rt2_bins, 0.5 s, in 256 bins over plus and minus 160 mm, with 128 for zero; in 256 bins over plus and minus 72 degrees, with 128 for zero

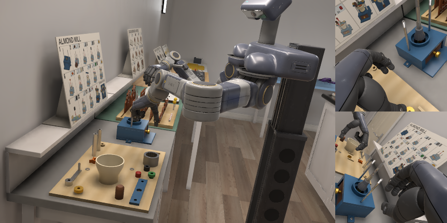R 471 -282 216, 22 48 -85, 31 79 53, 20, tips 15 30 124, 21 64 125, 4 64 125, -12 65 122, -28 67 109. L 432 66 152, -14 -30 -95, -91 42 0, 69, tips 15 -5 124, 24 -89 126, 7 -89 125, -10 -40 66, -21 -40 59. Base. Camera 272 1210 549, 7 -95 -29, -99 -11 13

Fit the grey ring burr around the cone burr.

0 128 128 128 128 128 128 203 128 128 128 128 128 128 128 128 128 128 128 128 128 128 128 100 189 83 126 132 127 71 128 128 128 128 128 128 128 128 128 128 128 128 128 128 128 128 128 128
